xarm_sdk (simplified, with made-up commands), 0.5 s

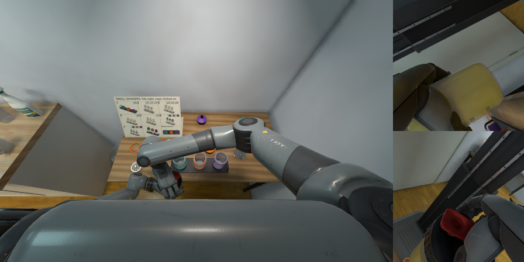R 245 119 1001, 0 1 -100, -92 -40 0, 96, tips 17 -24 116, 30 112 119, 6 113 121, -18 109 119. L 256 103 876, 46 -85 -26, 88 47 6, 66, tips 17 -2 125, 28 -94 126, 6 -76 125, -16 -83 121. Base. Head 0 58. Camera 120 1 1655, 53 0 -85, 0 -100 0
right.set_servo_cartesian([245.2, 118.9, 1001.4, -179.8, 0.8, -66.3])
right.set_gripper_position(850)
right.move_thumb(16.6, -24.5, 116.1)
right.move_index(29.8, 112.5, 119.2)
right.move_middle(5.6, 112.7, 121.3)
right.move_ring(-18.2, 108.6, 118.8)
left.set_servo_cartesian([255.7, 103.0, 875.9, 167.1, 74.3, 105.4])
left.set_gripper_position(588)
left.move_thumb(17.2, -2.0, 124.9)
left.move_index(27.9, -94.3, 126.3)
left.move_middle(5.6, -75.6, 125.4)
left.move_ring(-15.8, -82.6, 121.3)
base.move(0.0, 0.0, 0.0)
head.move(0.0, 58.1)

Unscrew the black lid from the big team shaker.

right.set_servo_cartesian([248.5, 120.1, 1039.9, -180.0, 0.2, -70.9])
right.move_thumb(16.6, -21.7, 116.7)
right.move_index(30.2, 114.2, 118.8)
right.move_middle(5.6, 114.5, 120.5)
right.move_ring(-19.1, 115.5, 116.0)
left.set_servo_cartesian([255.9, 103.2, 877.2, 166.4, 74.0, 104.8])
left.set_gripper_position(460)
left.move_thumb(15.6, -37.8, 123.9)
left.move_index(29.9, -76.5, 128.3)
left.move_middle(5.6, -57.7, 120.4)
left.move_ring(-18.8, -80.6, 122.2)
base.move(0.1, 0.0, 0.0)
